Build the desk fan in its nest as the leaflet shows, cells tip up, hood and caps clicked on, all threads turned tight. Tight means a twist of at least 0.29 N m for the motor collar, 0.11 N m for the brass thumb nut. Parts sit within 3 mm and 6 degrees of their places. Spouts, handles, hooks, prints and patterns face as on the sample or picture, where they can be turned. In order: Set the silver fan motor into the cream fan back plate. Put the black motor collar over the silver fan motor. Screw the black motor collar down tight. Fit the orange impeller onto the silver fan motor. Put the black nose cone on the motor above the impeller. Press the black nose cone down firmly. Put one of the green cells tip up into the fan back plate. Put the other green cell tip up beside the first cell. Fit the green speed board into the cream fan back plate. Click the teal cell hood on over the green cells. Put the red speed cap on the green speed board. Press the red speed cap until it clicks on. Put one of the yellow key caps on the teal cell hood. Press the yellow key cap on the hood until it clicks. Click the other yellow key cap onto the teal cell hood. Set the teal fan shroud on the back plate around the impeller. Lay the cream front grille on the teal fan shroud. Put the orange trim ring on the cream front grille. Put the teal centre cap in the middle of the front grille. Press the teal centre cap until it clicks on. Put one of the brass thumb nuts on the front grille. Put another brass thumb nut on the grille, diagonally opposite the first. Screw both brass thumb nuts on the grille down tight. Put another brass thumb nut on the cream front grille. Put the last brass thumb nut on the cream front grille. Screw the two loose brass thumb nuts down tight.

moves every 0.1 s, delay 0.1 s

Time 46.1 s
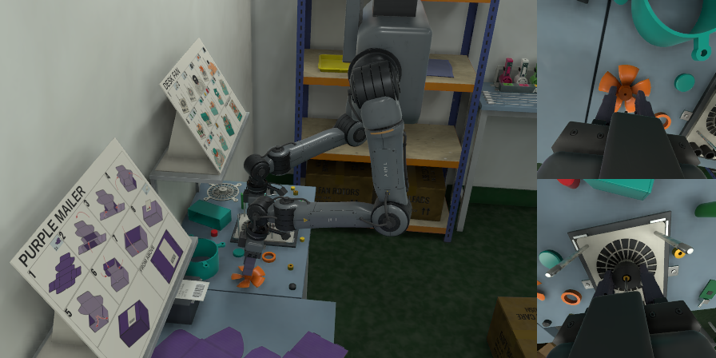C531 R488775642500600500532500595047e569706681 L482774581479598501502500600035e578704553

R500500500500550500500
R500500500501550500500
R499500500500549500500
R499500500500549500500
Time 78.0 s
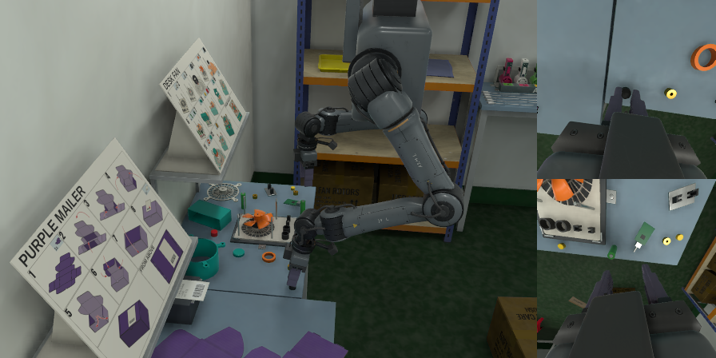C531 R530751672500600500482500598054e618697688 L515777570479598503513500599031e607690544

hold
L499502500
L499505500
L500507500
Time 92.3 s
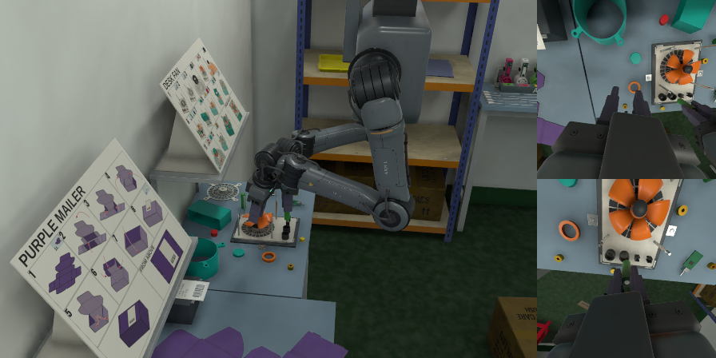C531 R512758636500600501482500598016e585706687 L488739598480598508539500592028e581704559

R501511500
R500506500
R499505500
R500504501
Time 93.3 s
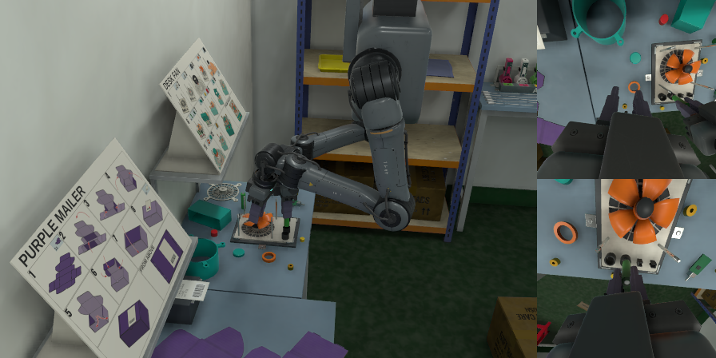C531 R512762636500600500482500598016e585706688 L488739598480598508539500592028e581704559

R500502498
R500505499
R501508500
R501511500
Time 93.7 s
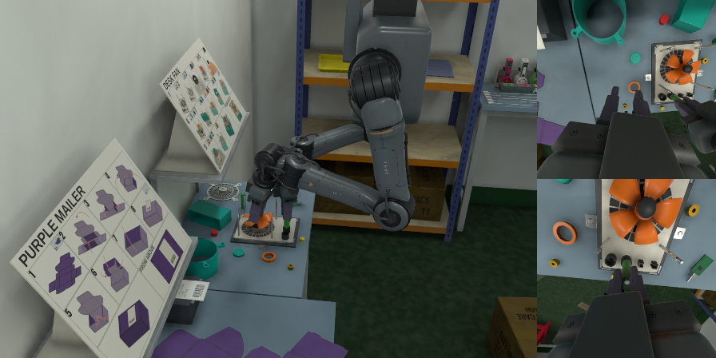C531 R512765636500600500482500598016e584706689 L488739598480598508539500592028e581704559

R500511500
R500509500
R500506500
R500503500
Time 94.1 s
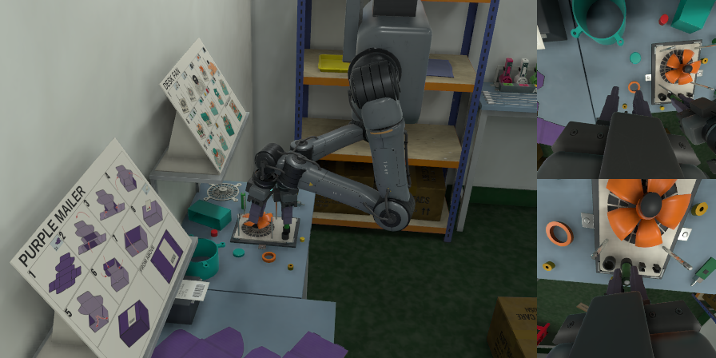C531 R513768636500600500482500598016e583706690 L488739598480598508539500592028e581704559

hold
hold
R500502500500500500511
hold
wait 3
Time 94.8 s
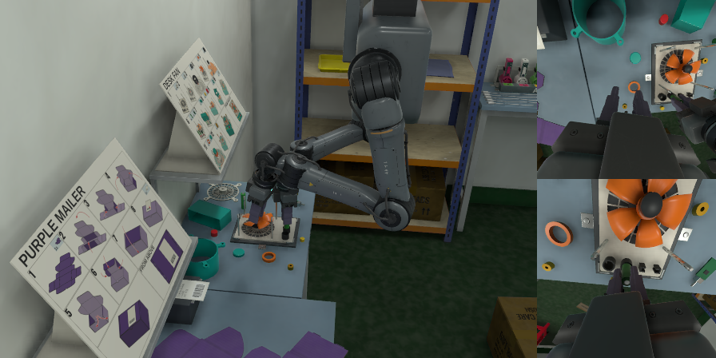C531 R513769636500600500482500598026e583706690 L488739598480598508539500592028e581704559

hold
R500496500
R500490500
R500482500
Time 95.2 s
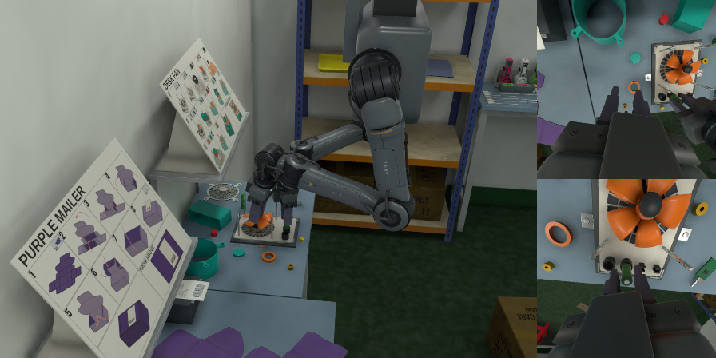C531 R513767636500600500482500598027e583706690 L488739598480598508539500592028e581704559

R499473501
R492470508500501502500
R481473520500502505500
R471481531500503508500
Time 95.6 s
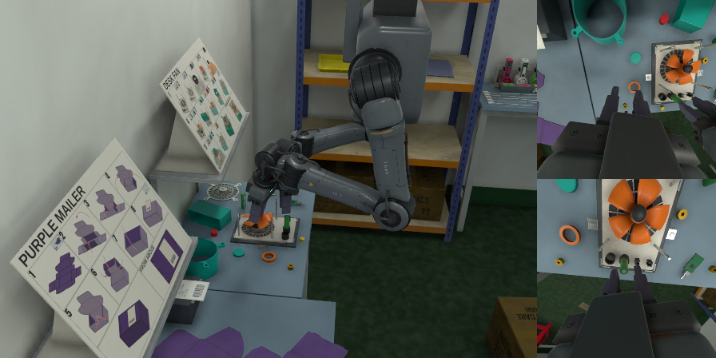C531 R508755640496600500484500599027e586706688 L488739598480598508539500592028e581704559

R465491538500504510500
R462498541500504511500
R461499541499504511500
R462500541499505511500
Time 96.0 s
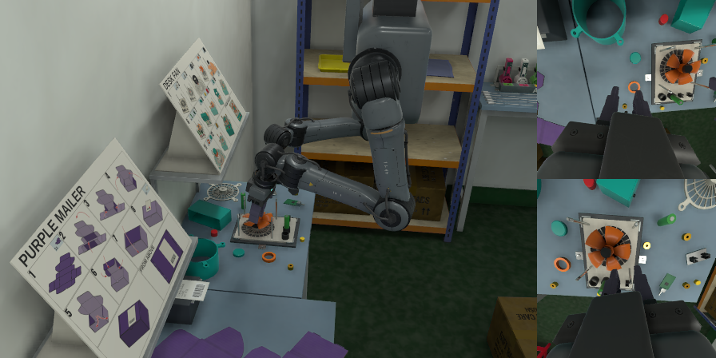C531 R492752657481598500490499599027e583706695 L488739598480598508539500592028e581704559

R462501540499505511500
R464505539499504511500
R469513534499503510500
R479519524499503507500
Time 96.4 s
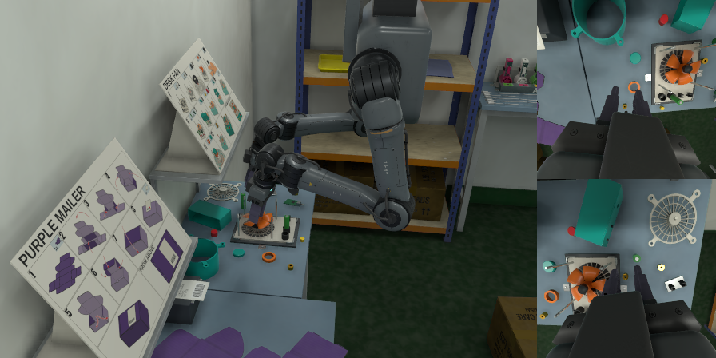C531 R476755674465594499496499600027e580705704 L488739598480598508539500592028e581704559

R490520512e494497517
R497517503500500501500
R499511500
R501506500
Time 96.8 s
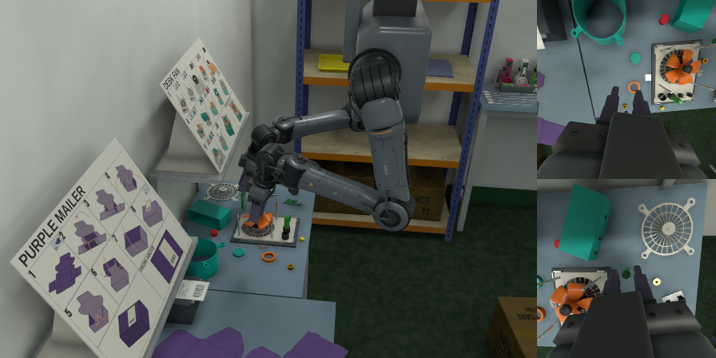C531 R473762677463593499498500600027e577704709 L488739598480598508539500592028e581704559

hold
hold
R500500499
hold
R500501499
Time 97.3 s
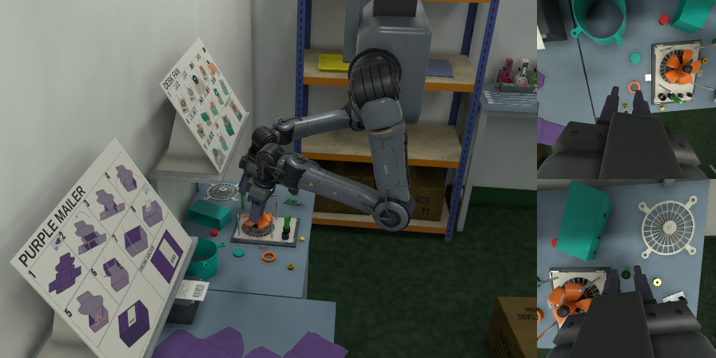C531 R473763677463593499498500600027e577704709 L488739598480598508539500592028e581704559

R500503498
R500506498
R500510499
R500513500
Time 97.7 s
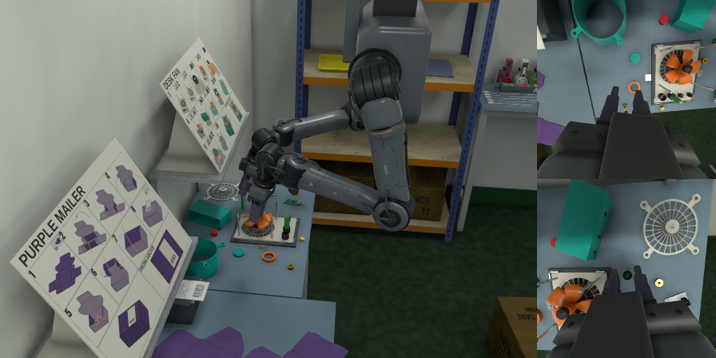C531 R473766676463593499498500600027e577704710 L488739598480598508539500592028e581704559

R500513500
R500510500
R500505500
R500502501
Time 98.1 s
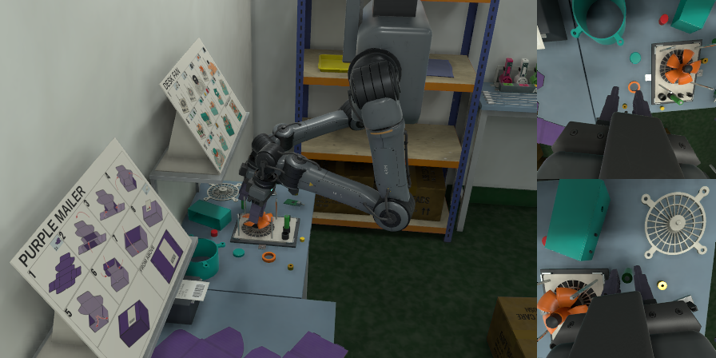C531 R473770676463593499498500600027e576704710 L488739598480598508539500592028e581704559

hold
R500500500
hold
hold
R500500500500500500493
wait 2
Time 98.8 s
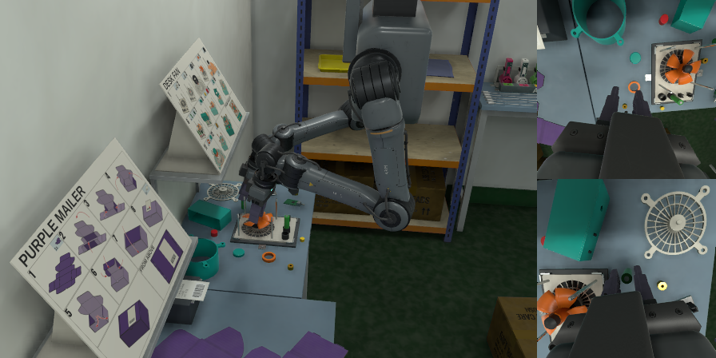C531 R473770676463593499498500600027e576704710 L488739598480598508539500592028e581704559

hold
R500500500500500500493
hold
R500500500500500500493
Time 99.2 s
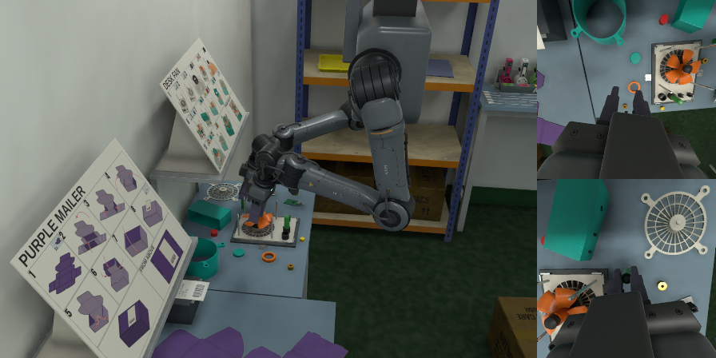C531 R473770676463593499498500600017e576704710 L488739598480598508539500592028e581704559

hold
R500497500
R500491500
R505483495
R513474487
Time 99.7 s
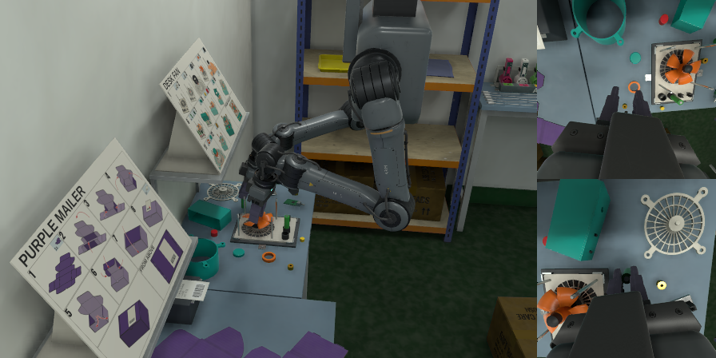C531 R473768676463593499498500600016e577704710 L488739598480598508539500592028e581704559

R521472477
R527474469
R528478463
R527482459
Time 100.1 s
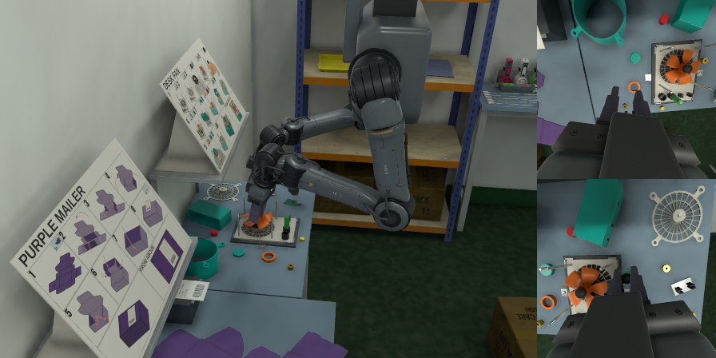C531 R484756665463593499498500600016e581703713 L488739598480598508539500592028e581704559

R526485457
R526488456499500500500
R527491455
R529494455
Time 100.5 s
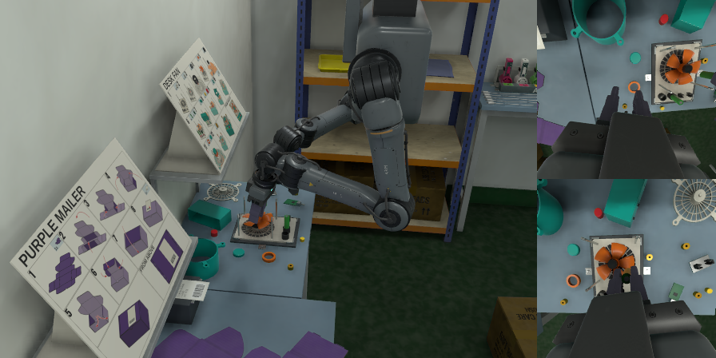C531 R496749646462593499498500600016e569700719 L488739598480598508539500592028e581704559

R530501459
R529513465
R522522475
R512523487
